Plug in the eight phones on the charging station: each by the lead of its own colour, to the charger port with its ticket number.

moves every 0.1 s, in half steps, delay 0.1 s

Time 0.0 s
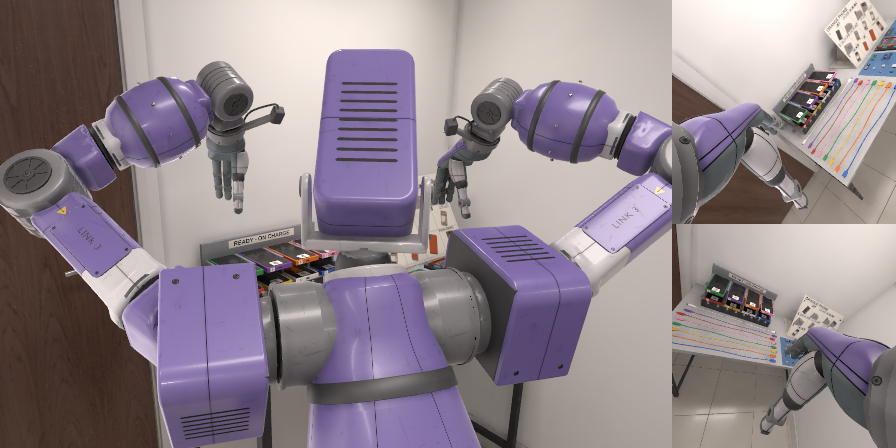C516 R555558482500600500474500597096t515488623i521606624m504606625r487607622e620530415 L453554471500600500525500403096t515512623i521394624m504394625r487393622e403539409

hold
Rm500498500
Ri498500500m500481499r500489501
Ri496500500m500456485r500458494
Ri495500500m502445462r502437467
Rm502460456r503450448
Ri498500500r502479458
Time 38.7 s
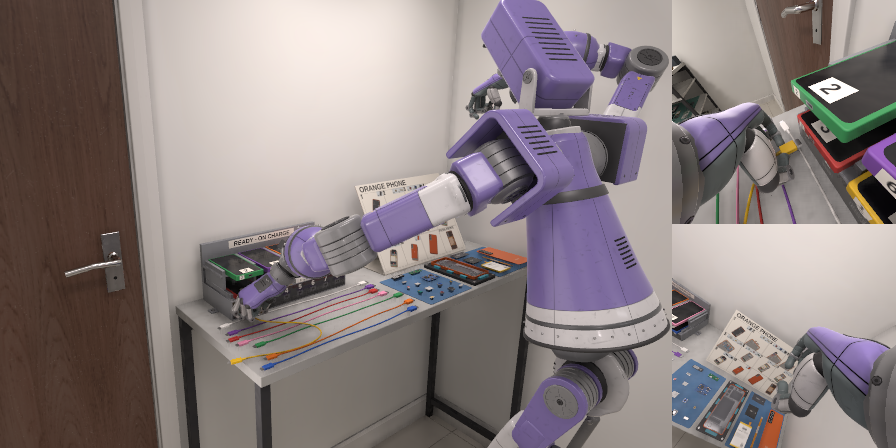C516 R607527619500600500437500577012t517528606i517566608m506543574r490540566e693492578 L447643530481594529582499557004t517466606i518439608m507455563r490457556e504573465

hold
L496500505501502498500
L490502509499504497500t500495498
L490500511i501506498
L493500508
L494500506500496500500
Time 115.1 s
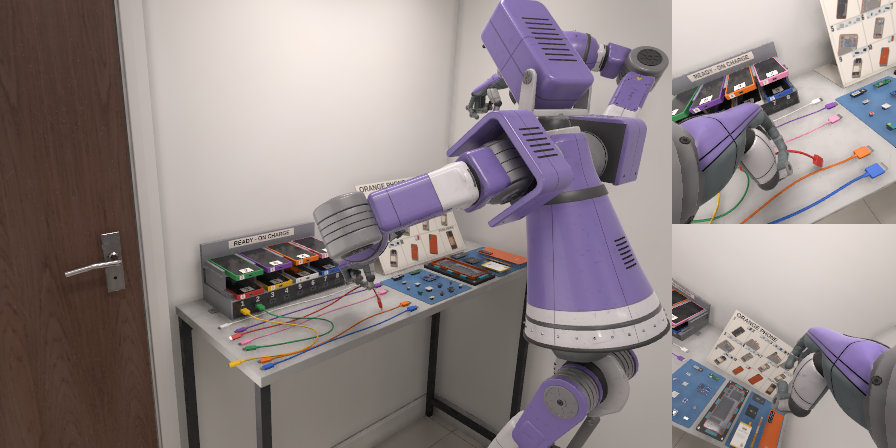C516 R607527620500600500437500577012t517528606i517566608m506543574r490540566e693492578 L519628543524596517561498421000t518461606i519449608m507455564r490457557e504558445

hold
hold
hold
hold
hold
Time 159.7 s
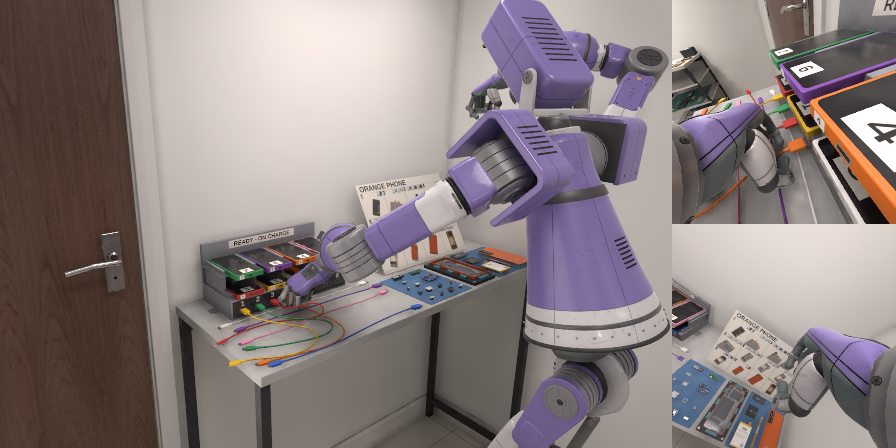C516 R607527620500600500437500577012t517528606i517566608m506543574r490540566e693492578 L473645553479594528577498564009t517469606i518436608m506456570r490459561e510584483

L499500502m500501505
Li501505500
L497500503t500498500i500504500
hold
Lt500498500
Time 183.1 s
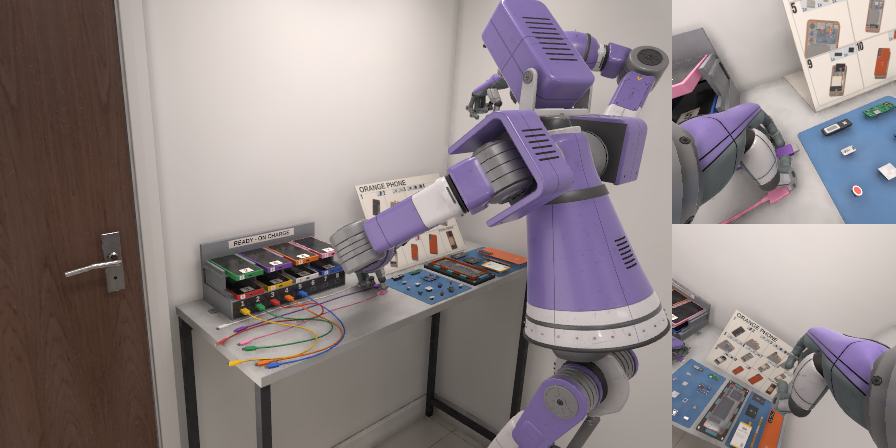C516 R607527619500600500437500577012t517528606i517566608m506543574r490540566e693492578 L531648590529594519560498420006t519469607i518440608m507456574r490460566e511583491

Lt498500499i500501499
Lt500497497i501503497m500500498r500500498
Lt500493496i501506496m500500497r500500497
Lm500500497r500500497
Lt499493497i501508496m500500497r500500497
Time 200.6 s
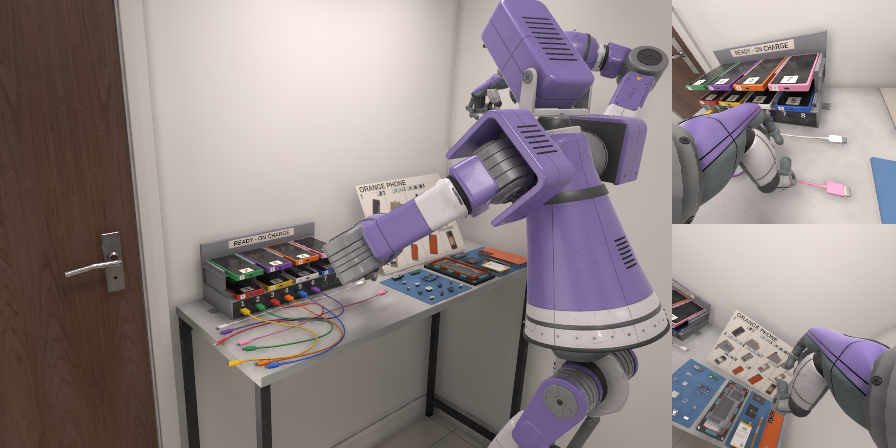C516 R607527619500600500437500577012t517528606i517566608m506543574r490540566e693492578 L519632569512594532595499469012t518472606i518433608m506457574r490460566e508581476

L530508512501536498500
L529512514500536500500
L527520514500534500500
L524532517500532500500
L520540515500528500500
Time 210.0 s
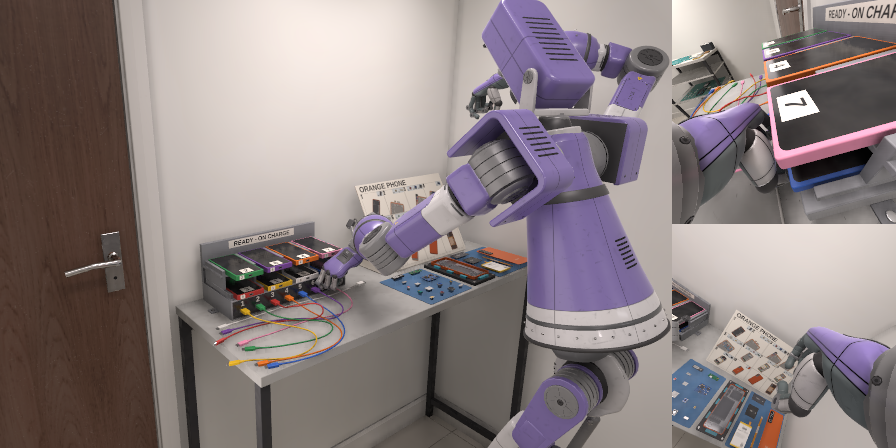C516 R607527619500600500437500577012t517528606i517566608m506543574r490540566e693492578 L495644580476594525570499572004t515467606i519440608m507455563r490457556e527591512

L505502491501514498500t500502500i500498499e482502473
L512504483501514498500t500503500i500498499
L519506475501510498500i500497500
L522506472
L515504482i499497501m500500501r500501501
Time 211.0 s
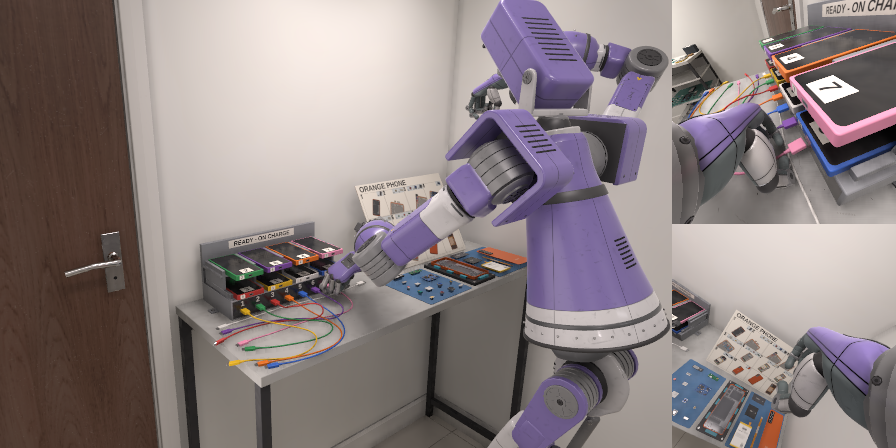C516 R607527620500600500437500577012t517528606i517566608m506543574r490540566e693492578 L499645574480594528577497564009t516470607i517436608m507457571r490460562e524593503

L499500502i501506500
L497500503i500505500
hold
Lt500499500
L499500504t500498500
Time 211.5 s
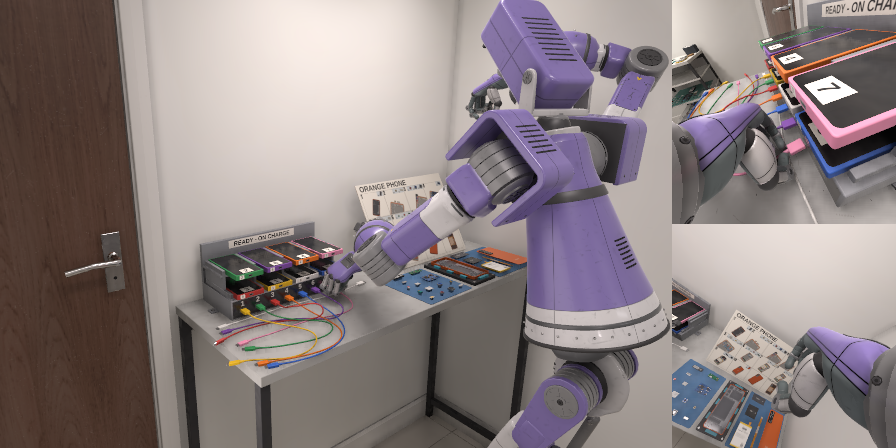C516 R607527620500600500437500577012t517528606i517566608m506543574r490540566e693492578 L499645575480594528577498564001t517465607i518443608m507456574r490460566e524593503

L496500505500496500500t500501499i500501499
L495500507500492500500t501498498i501505498m500500499r500500499
L492500510500488500500t501494496i502509495m500500497r500500497
L490498511499486502500t502490495i502511494
L488496515501486503500m500500497r500500497
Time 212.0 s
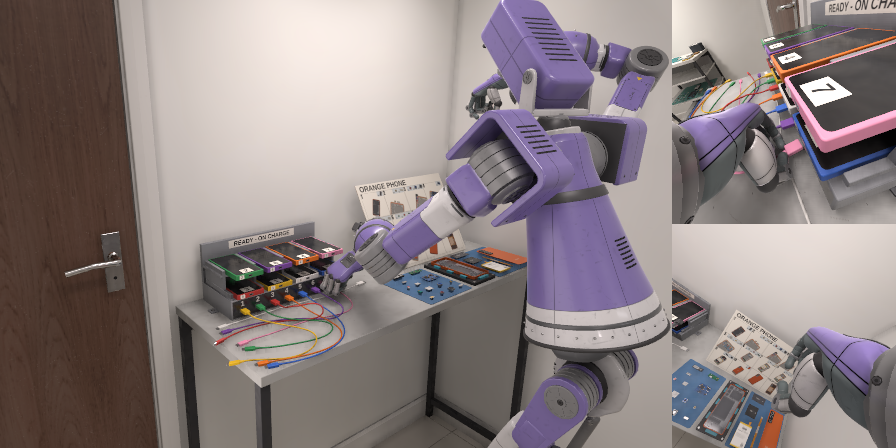C516 R607527619500600500437500577012t517528606i517566608m506543574r490540566e693492578 L498645576478594525572498570000t515463605i519446607m507456571r490460563e526593507

L485496518502484501500t503492497i502509496m500500497r500500497
L484496522502486501500t503495498i501508497m500500497
L486498523500492500500t504496499i501507497m500500497r500500497
L488498521500496500500t504498500i500506498m500500497
Lt505500501i501505498m500500497r500499497
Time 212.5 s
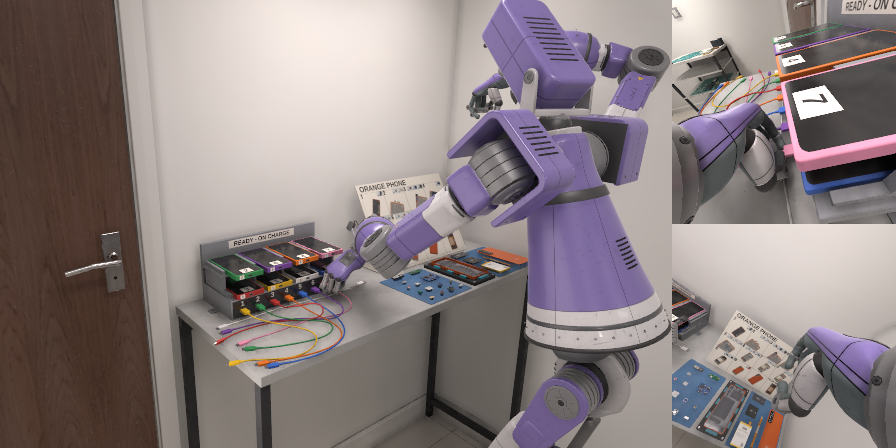C516 R607526619500600500437500577012t517528606i517566608m506543574r490540566e693492578 L496645577475594523564499577000t513461603i519445607m507456567r490460559e529592512

Lt505501502i501505499m500500497
Li501504499m500499499r500498499
L492500516503502499500t505502502
L496500511503510499500t505504502i500501499m500500503r500500502
L502500505500516500500t505508504i499495499m500500506r500501505
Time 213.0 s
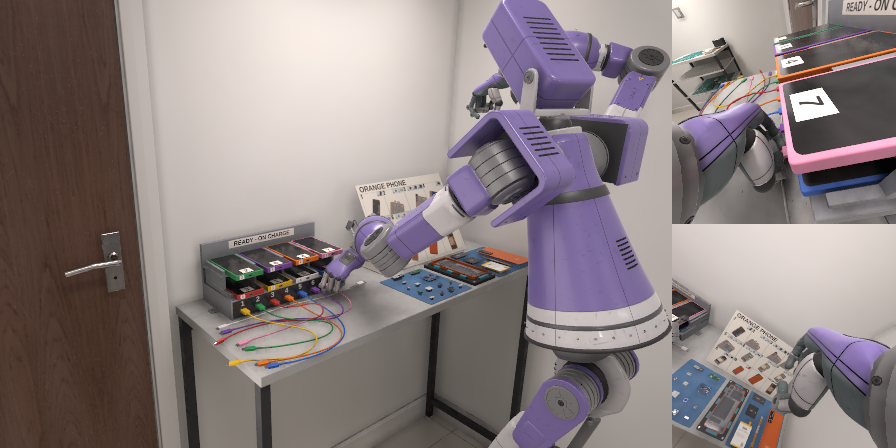C516 R607526619500600500437500577012t517528606i517566608m506543574r490540566e693492578 L496645577475594524564498577000t511461603i519443608m507455565r490458557e528592511

L506500502500518500500t505510504i499491500m499500506r500500506
L507500498500516500500t505511505i499492500r500501506
Lt506510504i499495500m500500502r500501504
Lt502503500m500500502
Lt500500498
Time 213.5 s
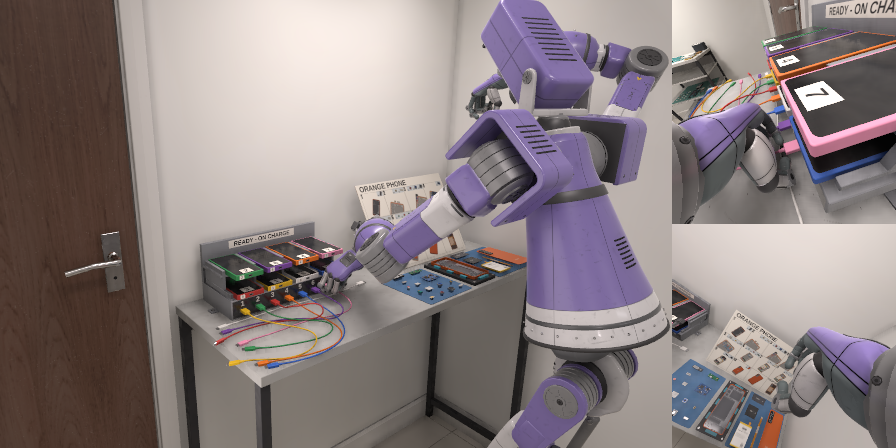C516 R607527620500600500437500577012t517528606i517566608m506543574r490540566e693492578 L497645577478594527573498568014t518474608i517434608m506456571r490460565e526593507

Lm500500502
L503496499t499502499i500498500
L508480496500504500500t499508501i499492500m500501501e488492492
L516464497500508500500t498512502i499489500
L529470508501520498500t498509501
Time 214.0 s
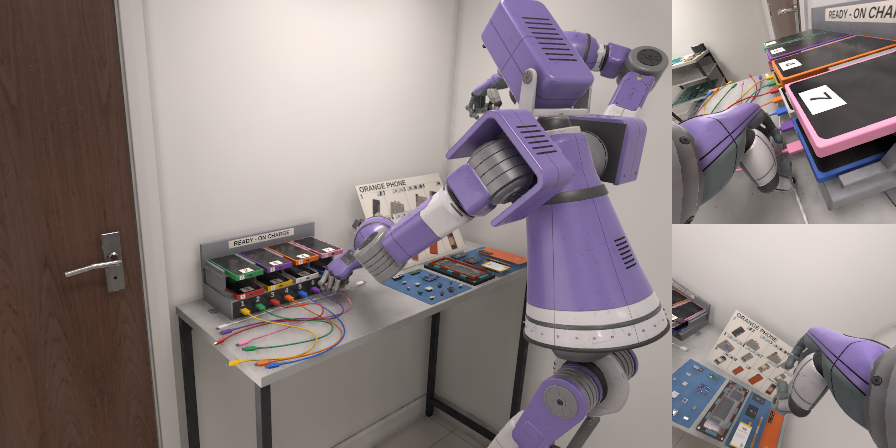C516 R607527619500600500437500577012t517528606i517566608m506543574r490540566e693492578 L500639576479594528576498565027t516482608i516424608m506457574r490460566e524592506

L542488521499532497500t499504500
L545498528500538500500t500501499
L546498531500538500500
L545498530501538498500
L545496530501536498500e494494500
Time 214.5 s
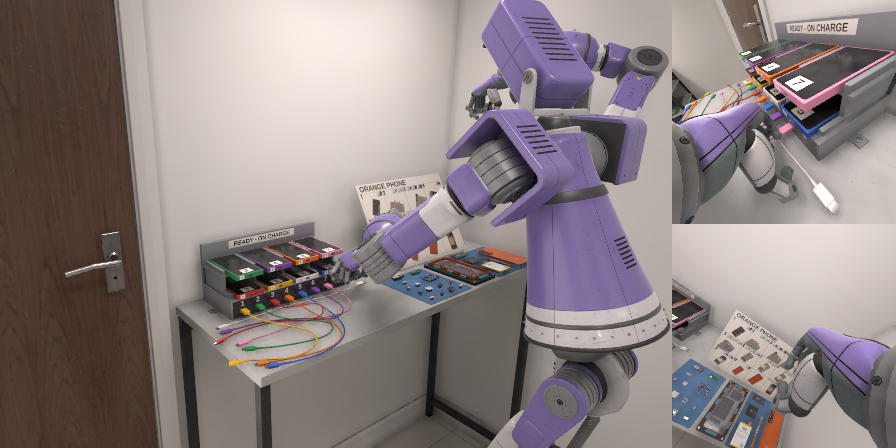C516 R607527620500600500437500577012t517528606i517566608m506543574r490540566e693492578 L512639583490594532593497538030t516484607i516422608m506457574r490460566e524592504

L545498530501536498500e493492502
L545498530501538498500
L540500531501538498500
L534504531502538501500
L521510532502536501500
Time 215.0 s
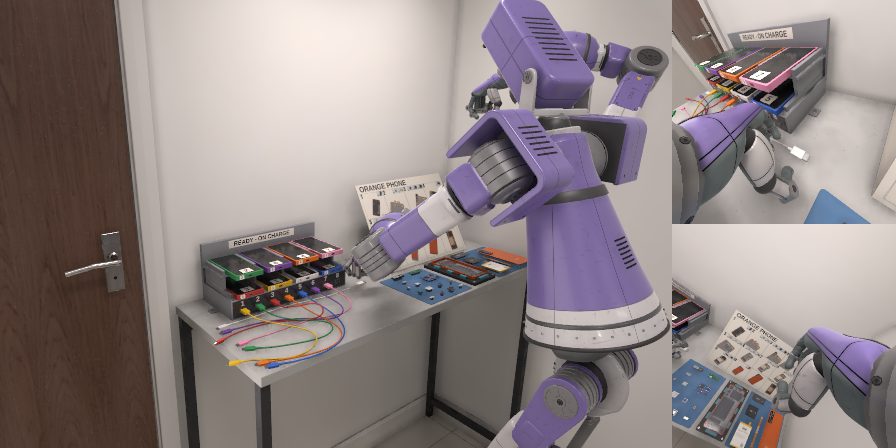C516 R607527619500600500437500577012t517528606i517566608m506543574r490540566e693492578 L524639592503594534600497500030t516484607i516422608m506457574r490460566e523591505

L506518532501534498500
L497526528501526498500
L493532519500518500500
L501530504500514500500e498500495
L506524489500512500500e493500485
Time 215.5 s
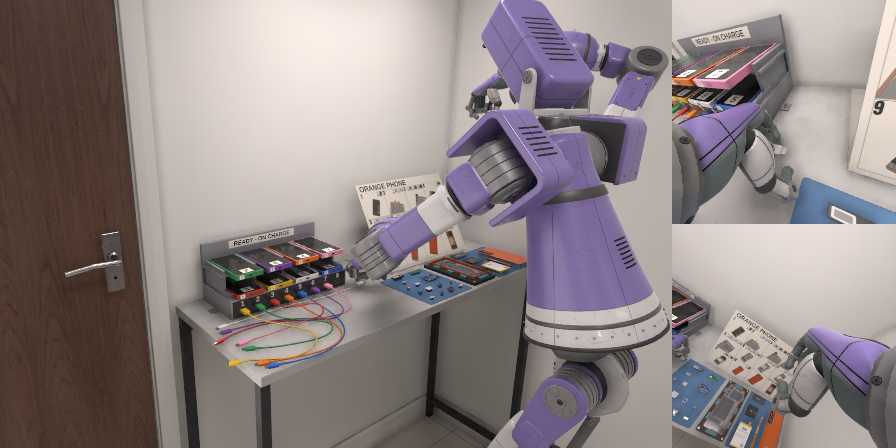C516 R607527620500600500437500577012t517528606i517566608m506543574r490540566e693492578 L525646597510594532598496479030t516484607i516422608m506457574r490460566e523591505

L510514476500516500500e485500469
L516506465501524498500e477498456
L514500458501528498500e472494448
L513500456500530500500e472490446
L513500458500530500500e473486448
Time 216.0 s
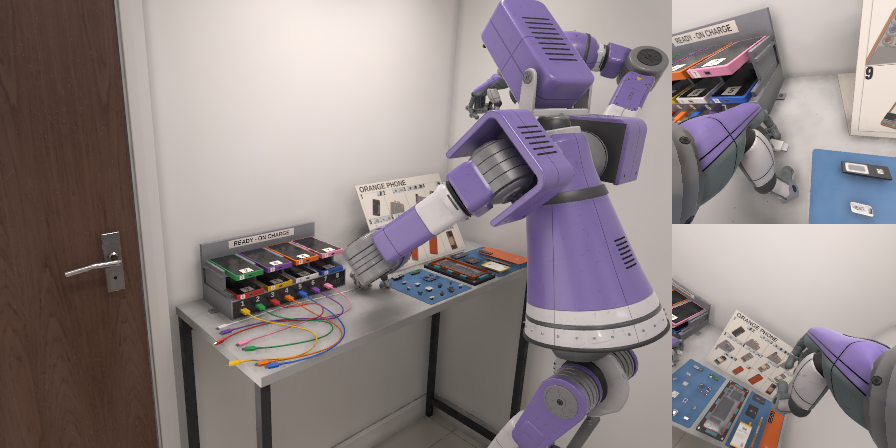C516 R607527619500600500437500577012t517528606i517566608m506543574r490540566e693492578 L528647588517594530591496459030t516484607i516422608m506457574r490460566e517590493

L511500462500528500500e476484454
L510500470500524500500
L507500479501516498500
L504500489
hold
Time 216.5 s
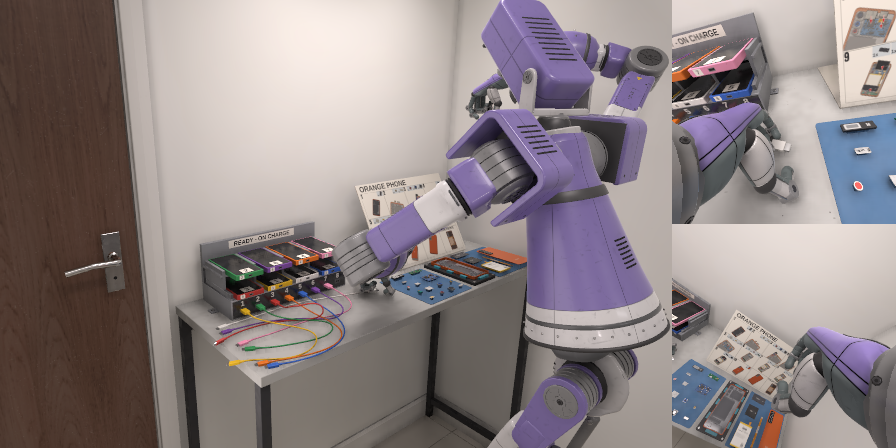C516 R607527619500600500437500577012t517528606i517566608m506543574r490540566e693492578 L530647581522594526583496444030t516484607i516422608m506457574r490460566e512587485

hold
hold
hold
L496490501500510500500t501495500i500505500
L492482499500520500500t502489500i501511500
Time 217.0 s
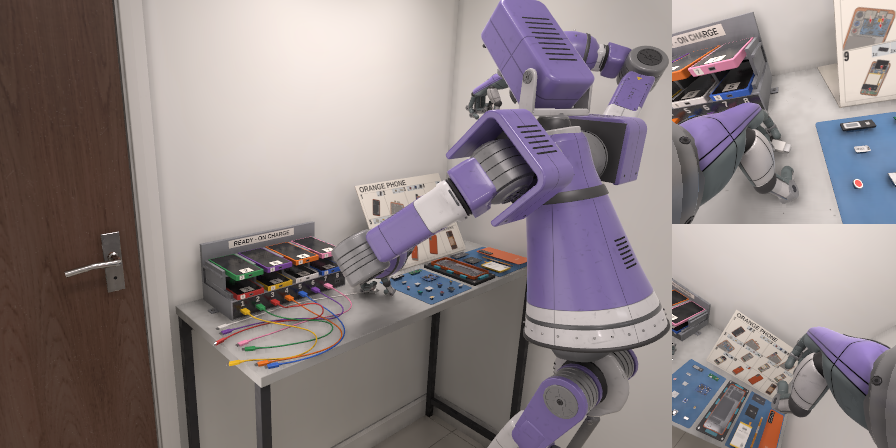C516 R607527620500600500437500577012t517528606i517566608m506543574r490540566e693492578 L530647581523594526581496442028t516483607i516423608m506457574r490460566e512586484

L487478500500528500500i501509500
L487482500500532500500t500497499i500503499
L485490501500536500500t499504499i500502500
L485496501502536501500t499502500i500503500
L483498500502534501500t500498500e481466500
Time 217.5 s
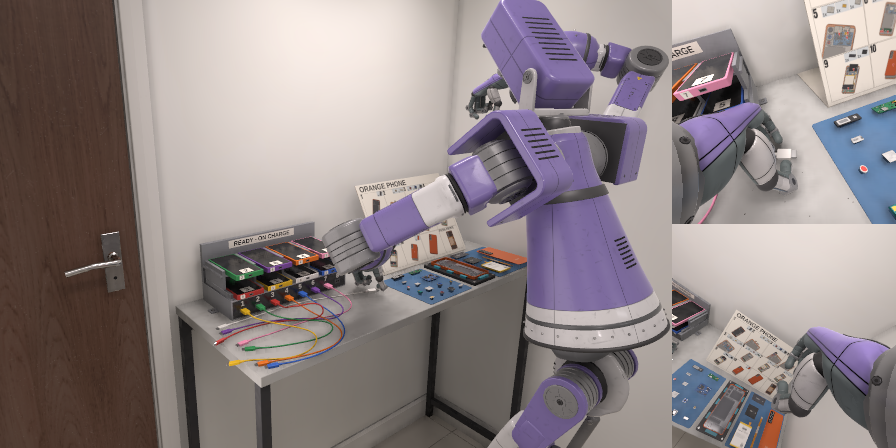C516 R607527620500600500437500577012t517528606i517566608m506543574r490540566e693492578 L527643581530594517557497418017t516477607i517433608m506457574r490460566e506578482

L485500501502532501500t501496500e483464507
L485500501502530501500e487468508
L485500501500526500500t501494498i501507497m500500499r500500499
L489500501500520500500t500499500i500500499m500500501r500500501
L495498502500512500500t500498499i500502499m500499500r499500500
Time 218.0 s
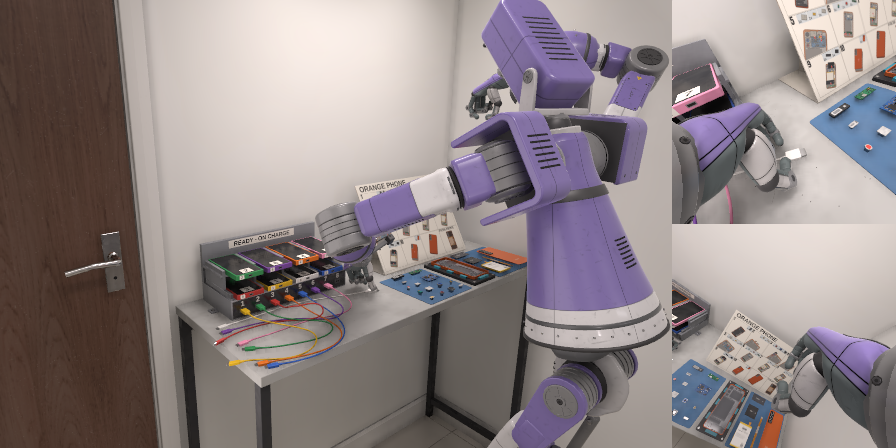C516 R607527620500600500437500577012t517528606i517566608m506543574r490540566e693491578 L523643581533594511538498407009t517471606i518437606m506457573r490460565e503570484

L497500501500506500500t500501501i499497502m500500501r500500501
L500500500
hold
Li500499500
L502502501
L510512501502504501500
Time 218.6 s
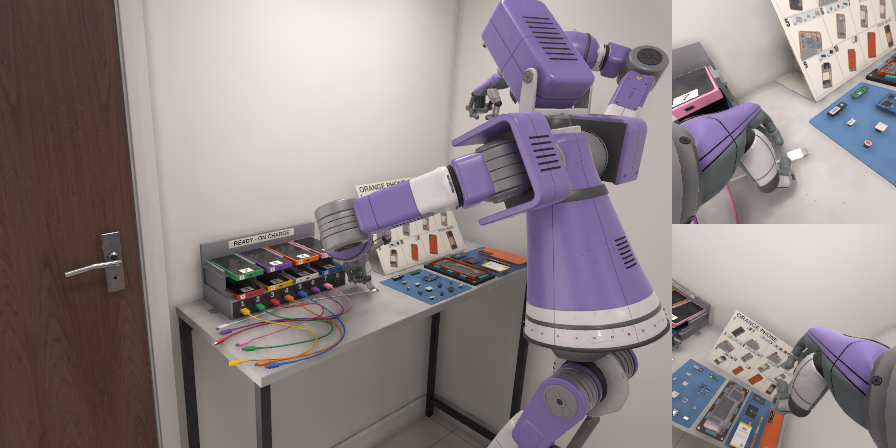C516 R607527619500600500437500577012t517528606i517566608m506543574r490540566e693491578 L523643581533594510535498406011t517472606i517434608m506457574r490460566e503569484

L516522501502508501500
L513526500
L506522500500502500500
L504512501
hold
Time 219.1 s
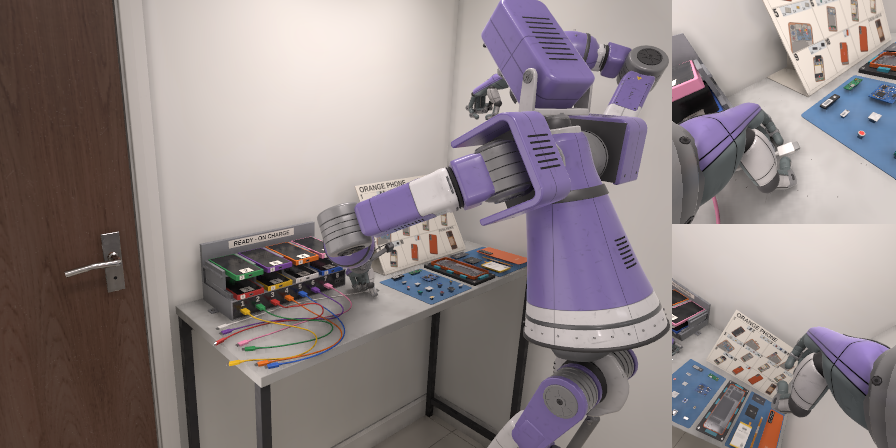C516 R607527619500600500437500577012t517528606i517566608m506543574r490540566e693491578 L526648581533594510532499405011t517472606i518434608m506457574r490460566e504572486

L500502500
hold
Lt500497500i500502500
Lt500495500i500505500
L500504500
Li501505500
Li501505500
Lt500502500i500501500
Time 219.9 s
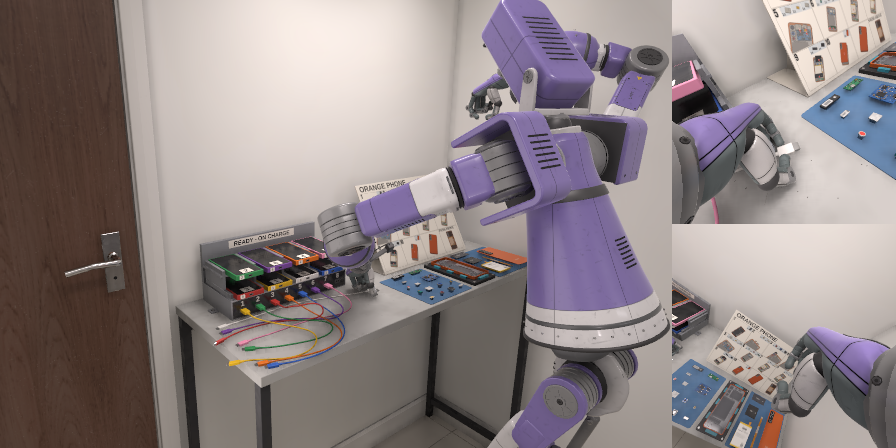C516 R607527619500600500437500577012t517528606i517566608m506543574r490540566e693491578 L526648581533594510532499405005t518468606i518439608m506457574r490460566e504572486

Lt500500499i500502499m500500499r500500499
Lt500496497i500504497m500500497r500500497
Lt501493497i501506497
Lt501494498m500500497r500500497
Lt500493498i501507498m500500497r500500497
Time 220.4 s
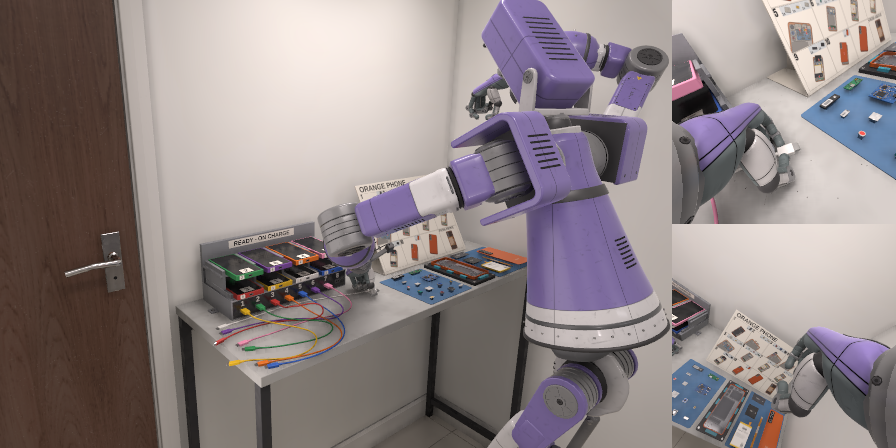C516 R607527619500600500437500577012t517528606i517566608m506543574r490540566e693491578 L526648581533594510532499405004t518467606i518440607m506457571r490460563e504572486

Lm500500497r500500497
Lt500493497i501508497m500500497r500500497
L501500498m500500497r500500497
L499486497500496500500t501492496m500500497
L498472499500490500500i502509496m500500497r500499498
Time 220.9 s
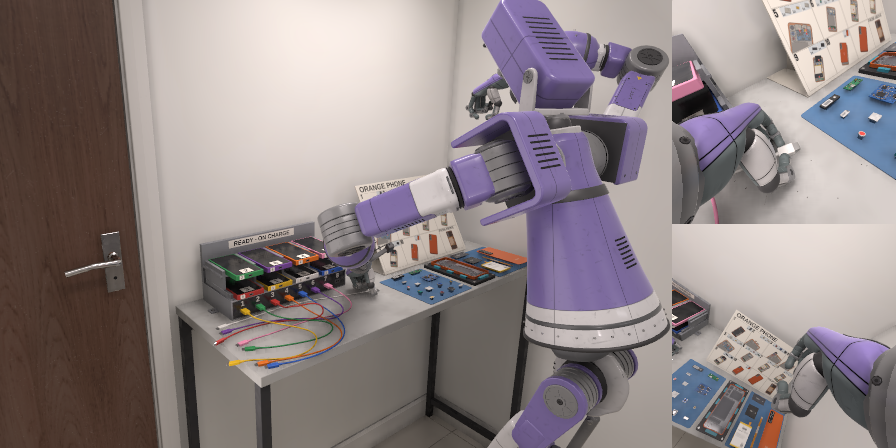C516 R607527620500600500437500577012t517528606i517566608m506543574r490540566e693491578 L526648581533594510532499405004t518467606i518440608m506457567r490460559e504572485

L496472501498478499500t500495498i501506497r500499498
L496484499498468499500t500497499i501504498m500499498
L494488500500464500500r500499499
L492488499500464500500t500497498r500498499
L494488500499464502500m500499500
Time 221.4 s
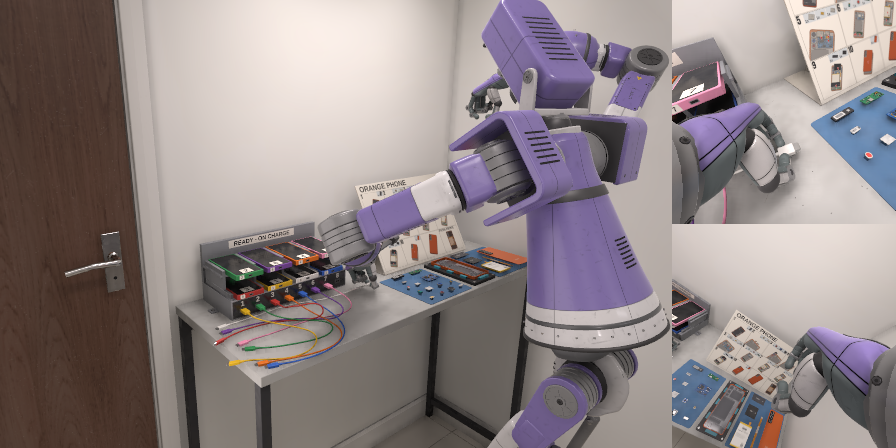C516 R607527619500600500437500577012t517528606i517566608m506543574r490540566e694491578 L524642581529594518557498418004t518467606i518440608m506456563r490458556e506576481

L496490501499464502500r500499500e508516503
L496490501500466500500
L494490500502464501500
L492490499502464501500
L494492498500464500500i501505498
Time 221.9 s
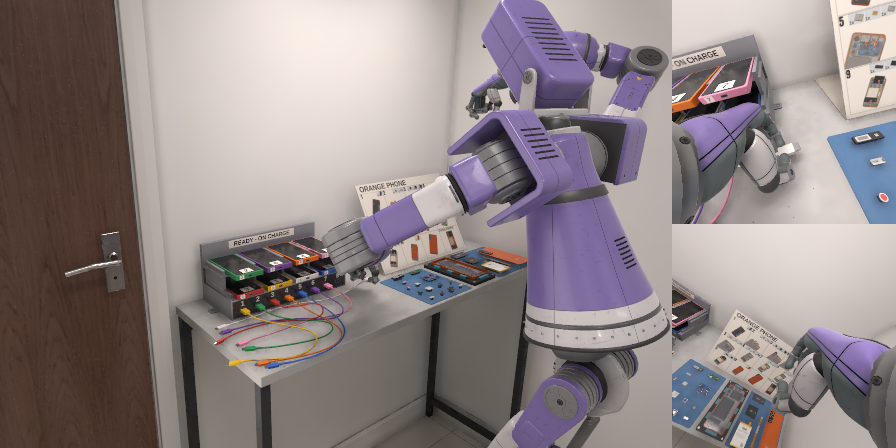C516 R607527619500600500437500577012t517528606i517566608m506543574r490540566e693492578 L522639581521594528581499442004t518467606i518440608m506455563r490457556e508581482

L494494498498464499500t500498499
L492496499500464500500t500497499
L492496499500466500500t500498499e511512523
L491498497497466501500e510510525
L491498497499464502500e515512524
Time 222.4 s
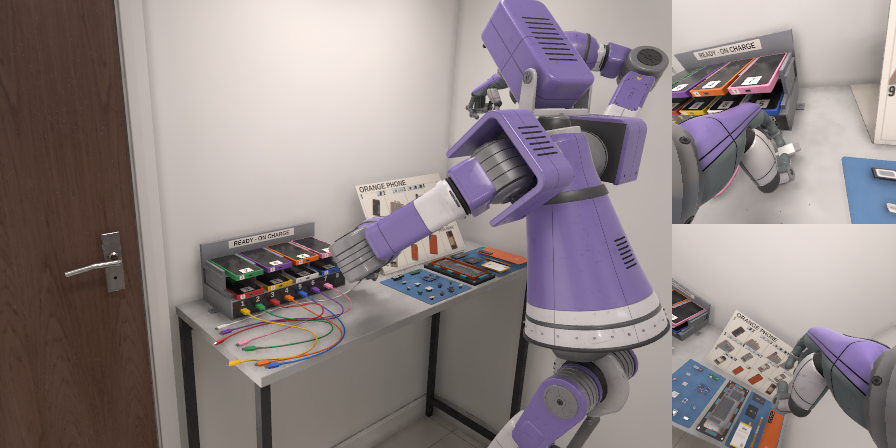C516 R607527620500600500437500577012t517528606i517566608m506543574r490540566e693492578 L520637581513594532595498468004t518467606i519440608m506455563r490457556e512585487

L489500496500464500500
L489500496500464500500
L489500496500464500500
L488502498500464500500
L489504496498464499500
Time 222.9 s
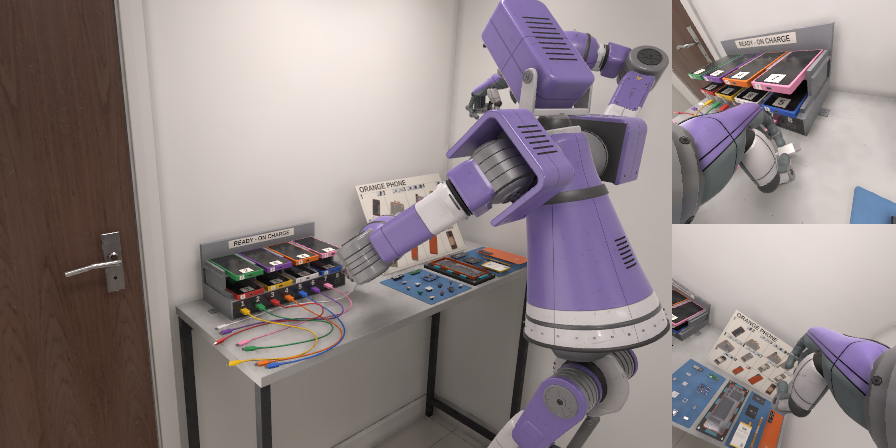C516 R607527619500600500437500577012t517528606i517566608m506543574r490540566e693491578 L516637580501594535600498502004t518467606i519440608m506455563r490457556e517589494

L487504495497464501500
L486504497499464502500e515506529
L486506497500466500500
L485506499500464500500
L487510502500464500500
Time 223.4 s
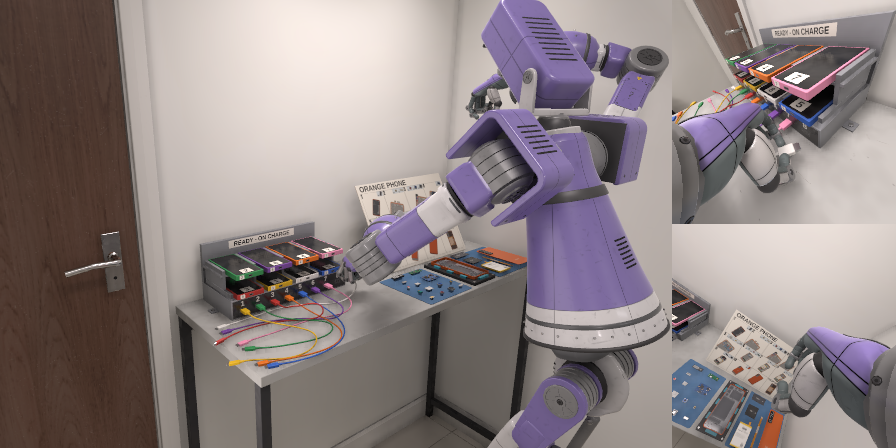C516 R607527620500600500437500577012t517528606i517566608m506543574r490540566e693492578 L512639579490594533594498535004t518467606i519440608m506455563r490457556e522592501

L486514504500464500500
L487518506499468502500
L489516509499472502500
L493512508500480500500
L496510505500486500500
